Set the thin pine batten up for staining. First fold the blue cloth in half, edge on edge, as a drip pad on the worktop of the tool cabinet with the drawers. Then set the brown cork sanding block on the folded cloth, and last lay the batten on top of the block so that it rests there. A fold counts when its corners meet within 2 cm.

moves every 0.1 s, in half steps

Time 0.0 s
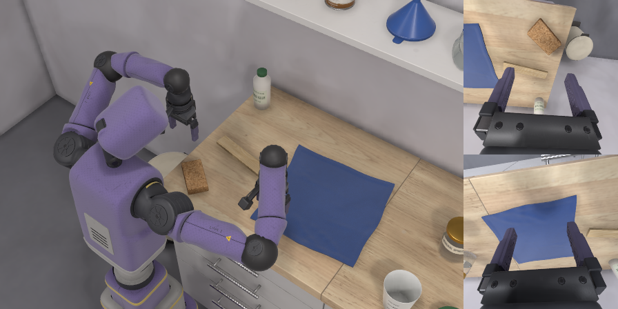C549 R516813471500600500421500561068e505783420 L458796521500600500421500561068e409759548

R496498499500500500469 L496500499500500500469
R498500499501498498500 L498500499500504500500
R501500498501494498500 L501502498500508497500
R507502498502486497500 L506506495499522494500
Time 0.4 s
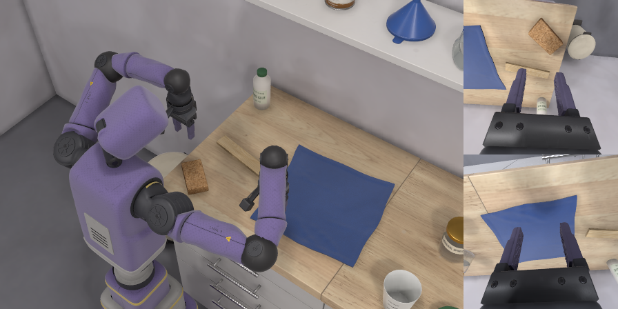C549 R516813471501600500419500558042e505784419 L459796521501600500424501565037e410759548

R512506497503476492500 L512512491501538493500
R519508495503466490500 L519516489502554491500
R525510491504458488500 L524520486501566488500
R527512491504454485500 L527522485503570487500
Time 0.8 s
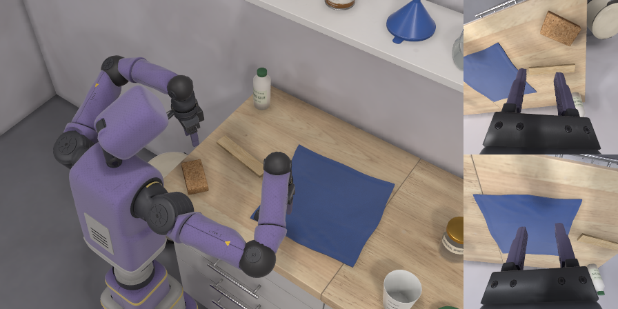C549 R522816470507600505406505534037e504787417 L464801519508600499459505591037e413763549

R528512494502454484500 L527524485504572485500
R528512494499454484500 L527524485507574485500
R528512494498454483500 L527522485509572485500e516520499
R527512491499454482500 L528522484509572485500e518518496
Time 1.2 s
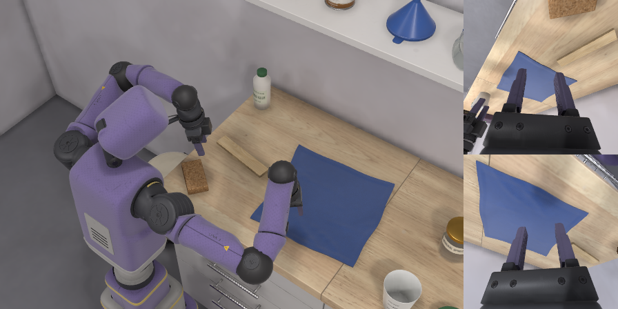C549 R529819469517598509401517498037e502790415 L471806515518598497515500599037e417769549

R527512491499454482500 L528524484511572486500
R528514494496454482500 L527524485514572485500
R528514494495454481500 L527524485515570484500
R528514494495456481500e494516495 L527526485516570482500
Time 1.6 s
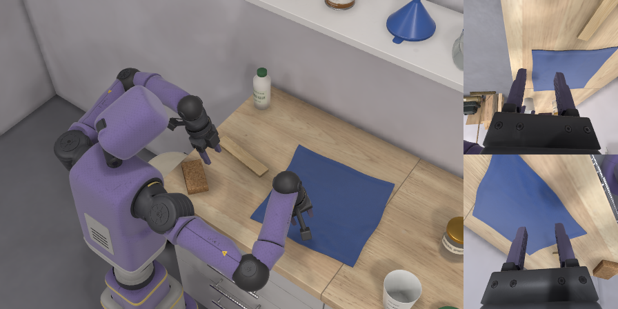C549 R536822467526596514411529464037e500793412 L478812512526596495564486576037e421774548

R526516492493456479500 L527526485519570482500
R528516494493456479500 L527526485519570482500
R529516492492456478500 L527528485522568482500
R529516492490456477500 L527528485525568481500e512514494
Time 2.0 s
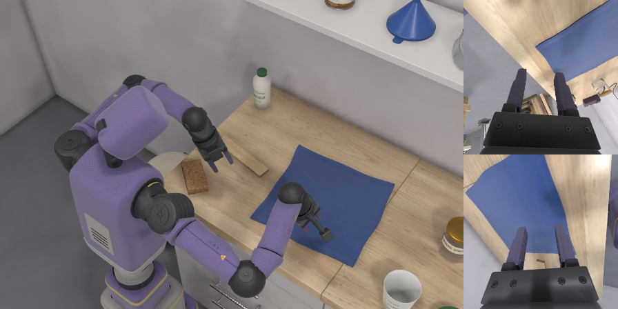C549 R543827466535592519434538435037e498796411 L485818509536593493590467530037e424780547

R526518492489458479500 L527528485525568481500
R526520492489458479500e494510495 L527530485526566482500
R528518494487458477500e494512495 L527532485528566481500
R529518492487460477500 L527532485530566481500
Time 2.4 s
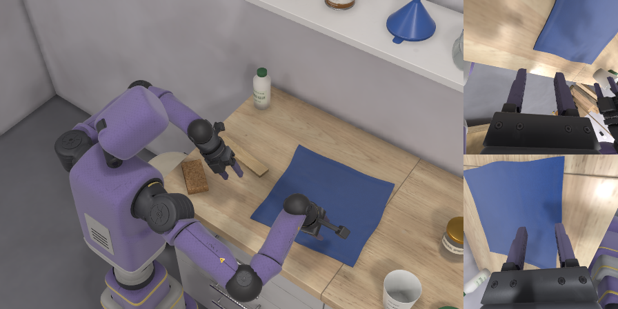C549 R550831464542587523465539415037e496799409 L492826505544589491585455474037e427783546

R528520494487460475500 L527532488532564479500
R526522492485460473500 L527532485532564479500
R526522492484460475500e500490497 L527532485534562479500
R529522492483462476500e504478498 L527532485537560478500
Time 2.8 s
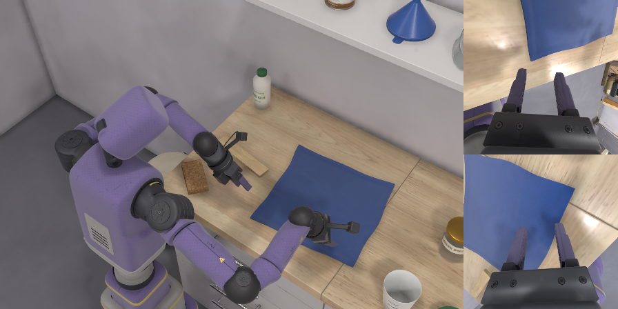C549 R557837463550582528500532405037e495799408 L499833502553584490554457427037e430787543

R528520494482462474500 L525534487539560479500
R528520494482462474500 L528534487539560479500
R528520494481464472500e511484509 L528532487540558478500
R525522494482468474500e514478511 L525532487539554479500
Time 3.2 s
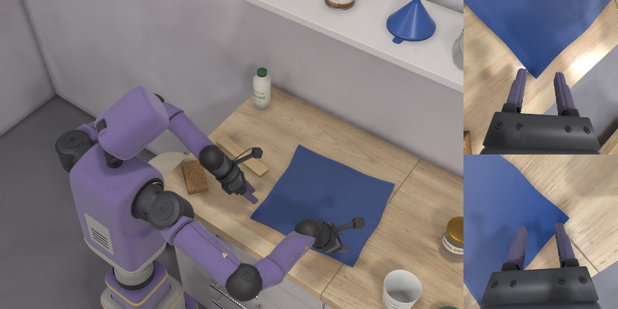C549 R564842461558575532532515406037e496796408 L506841499561578488509479403037e434789539

R522518494483470476500e516478512 L521530489538550481500
R516512495486478482500 L515522491529538485500
R508506499491486488500 L508510496517522491500
R501502498495492494500 L501504498509510495500
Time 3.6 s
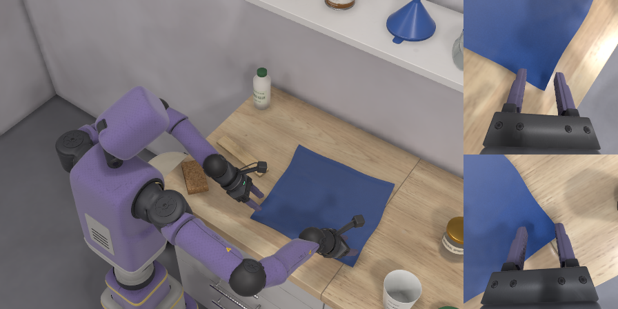C549 R568845461561571534547502412037e497793410 L509845497565575487483498401037e436791536

R498502499498496496500 L498504499505506496500
R498500499498498499500 L498502499504504498500
R497498500498500499500
hold
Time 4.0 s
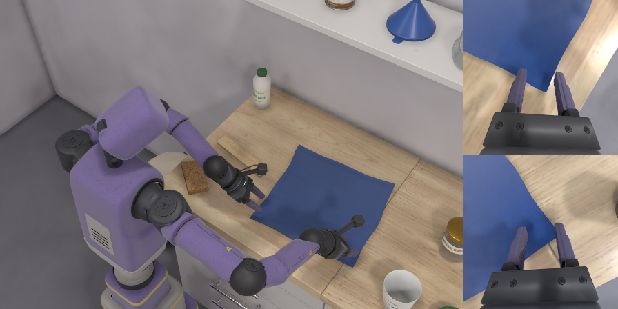C549 R569845460562571534548500412037e498793410 L510846497566574488481501402037e437791536

L496498499
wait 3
R493496499 L493498499
L491498498
hold
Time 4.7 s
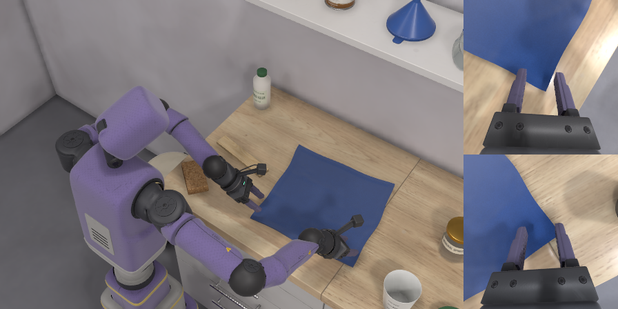C549 R568845460562571534548500412037e497793410 L509846497566574488481500402037e437791536

hold
R498516499 L498518499
R500536497 L501538498498500499500
R500542497500498500500 L501542498
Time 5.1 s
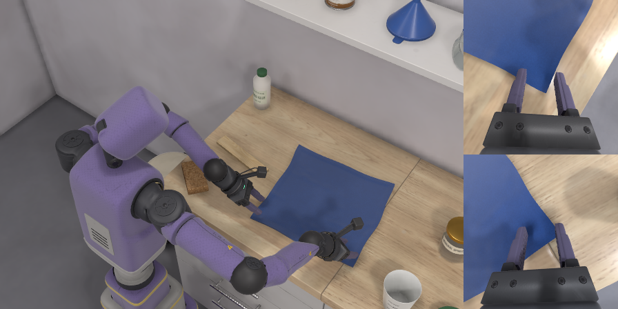C549 R569849460562571534548500412037e499793411 L510850497566574487481500402037e437794535

R497540498 L497540500500500500500
R497534498500500500500 L496534499
R496524499 L496526499
R494512501 L496512499
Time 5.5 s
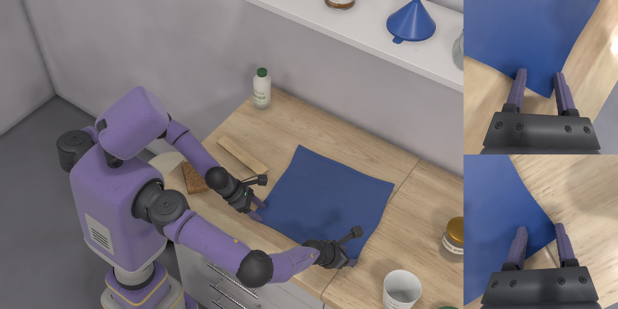C549 R569857460562571534549500413037e502792415 L510858497566574487481500402037e437800533

R494502501
L496502499
hold
hold
R496498499
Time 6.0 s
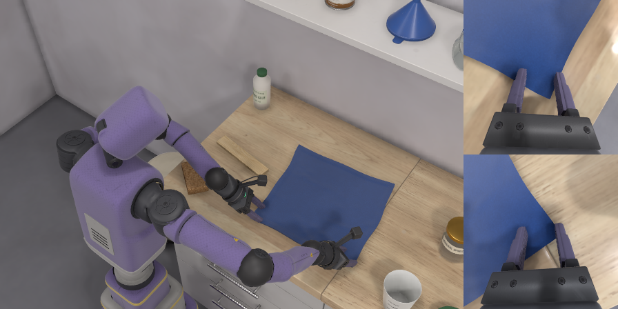C549 R569858460562571534549500413037e502792415 L510858497566574487481500402037e437800533

R496500499
hold
hold
hold
R496500499500500500490 L496502499500500500490
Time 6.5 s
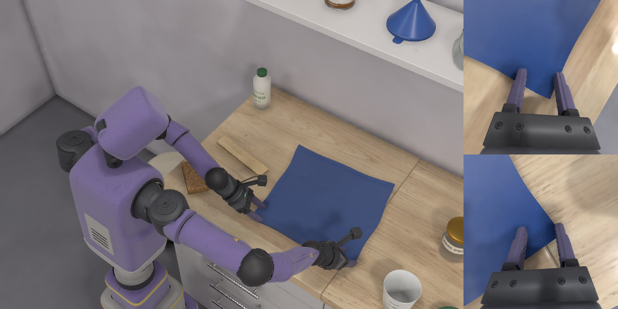C549 R569858460562571535549500413037e502792415 L510858497566574487481500402037e437800533

R494500501500500500490 L496502499500500500490
R494500501500500500490 L497502498499500502490
R494500501500500500490 L498502499499500502490
R494500501500500500490 L500502497502500501490
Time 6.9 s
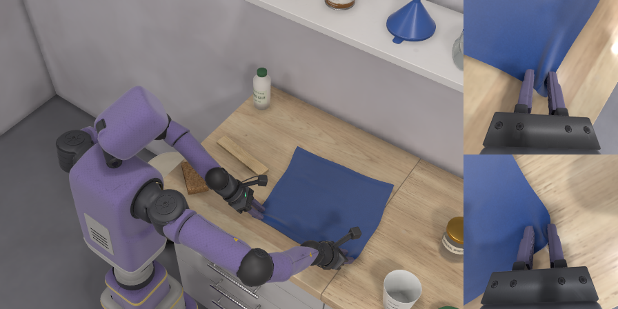C549 R568858460562570535549500413017e502792415 L511858497566574487481500402018e437800533

R494500501499500502491 L498502499502500501491
R494500501499500502491 L498502499500500500491
L498502499
L497502498499500502495
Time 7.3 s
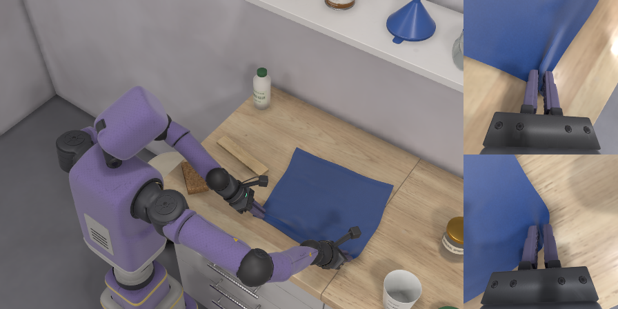C549 R568858460561571534549500413007e502792415 L511858496566574487481500402005e438800532

R497500500500500500495
hold
R496500499
hold
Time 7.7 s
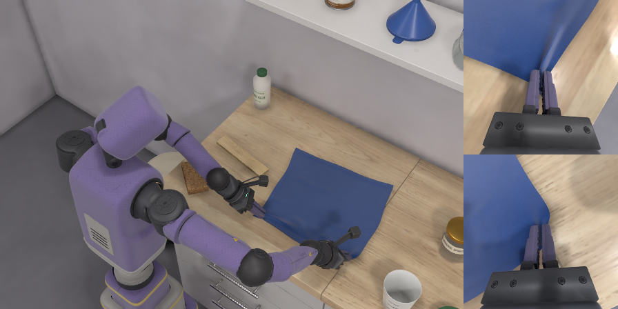C549 R568858460561571535549500413003e502792415 L511858496566574487481499402004e438800532

hold
R485484491 L485484493502498501500
R468466480 L471466485502496501500
R452450470500500500500 L459452478502496501500
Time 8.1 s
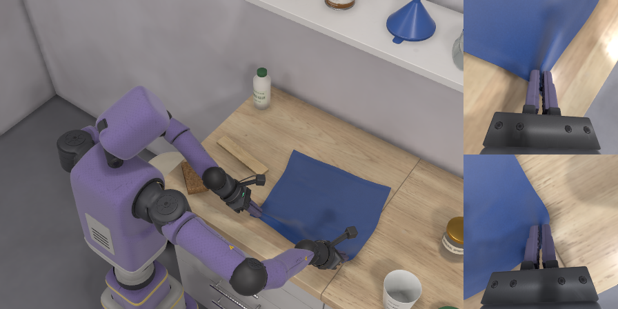C549 R564854457561571534548500413003e498793410 L508854494565575489483500402004e437798534

R443442466499500502500 L450446476502496501500
R438442462498500503500 L447446474502500504500
R435448460497502508500 L447450471501506506500
R434456458496504512500 L445458470501518506500
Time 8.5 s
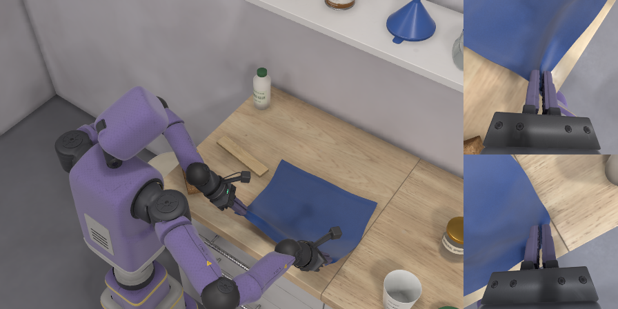C549 R550842449559574532547500412003e483792398 L496842488563576488480500402004e435790537

R432462457493506515500 L445464470502528504500
R436470458492506517500 L448470472502534504500
R442478460492508517500 L451478475499536504500
R447482464492508519500e466484489 L456482476499538502500
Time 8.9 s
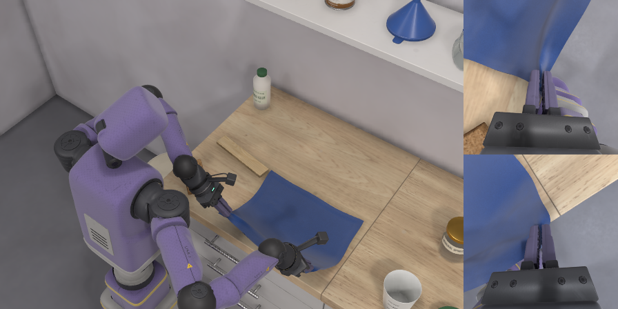C549 R537836440551582524542501409003e472786393 L486836482556578473456500410004e432783541

R449484465491508518500e471488492 L458484475498538499500
R450484466492508517500 L460484479497536498500
R453486469493508515500 L462486481497532498500
R466490479494506511500 L473490486497524498500
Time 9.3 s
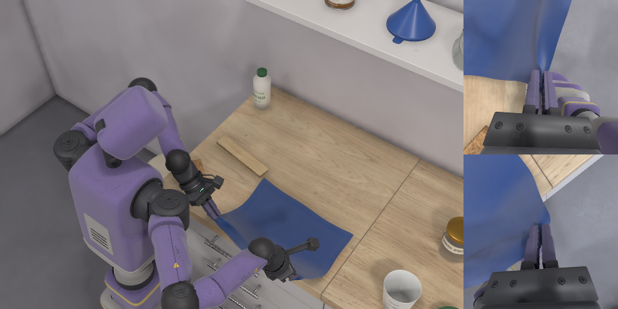C549 R527833433542589517537501407003e464783391 L478833478549576458435500424004e429778543

R481494488496504505500 L485494491498514499500
R491498495
L496500499500502500500
R497498498 L496500499
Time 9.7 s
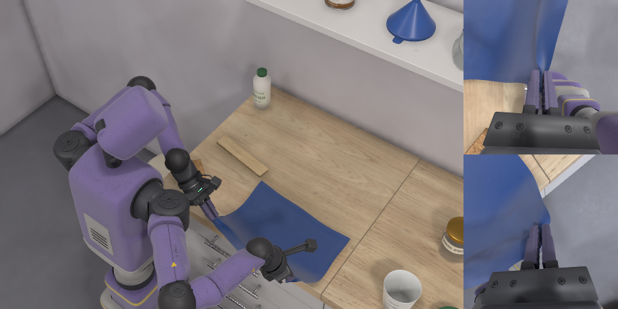C549 R526833432541590516536500407003e462782391 L477833477548576456432500427004e428777544

hold
hold
R497498500
hold
hold
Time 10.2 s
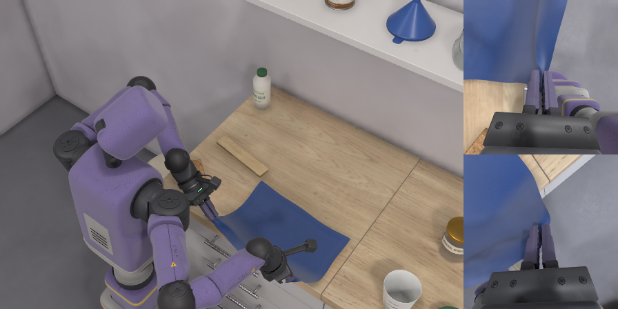C549 R526833432541590516536500407003e462782391 L477833477548576456432500427004e428777544

R511496516 L508496516502492501500
R526494535501498498500 L521494534502484501500
R539490551502496497500e565510518 L534490547503476502500e494494505
R546488558502498494500e573514524 L541488555504470505500
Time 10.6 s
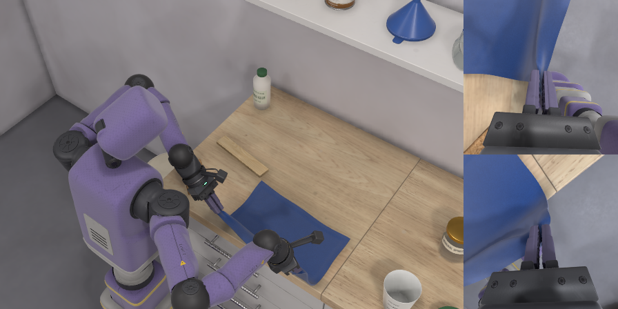C549 R532832439541589517537501407003e471782393 L482832484551577462441500419004e427776544

R549492564502498494500e575512528 L546494558503470502500
R549502564503498492500e573512534 L545504560503470500500
R546518561503498492500 L544518557502474501500
R544528557503498492500 L544530557502476501500
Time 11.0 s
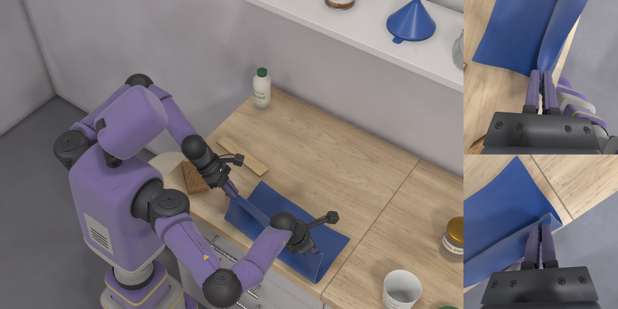C549 R543833453545587519539501408003e487785400 L493833497556579475459500409004e427776544

R542538553502498494500 L542540553501480498500
R540542549502498494500 L537544547501482498500
R532542540 L531542539501486498500
R525538532501498496500 L524540531501488498500
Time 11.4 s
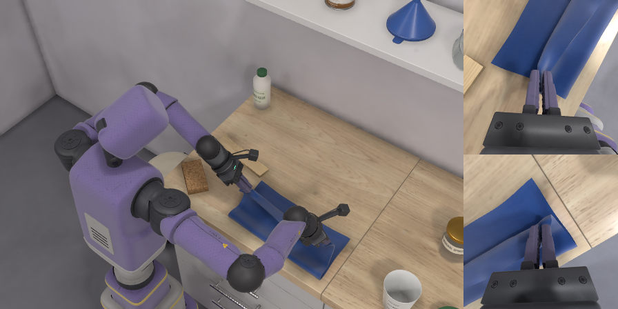C549 R553842464547586521540501408003e498787410 L502843508559579483472500404004e430783543

R523536528 L519538525501490498500
R520538526 L516538522501492498500
R517534524 L514534518500492500500
R512526517 L509528515500494500500
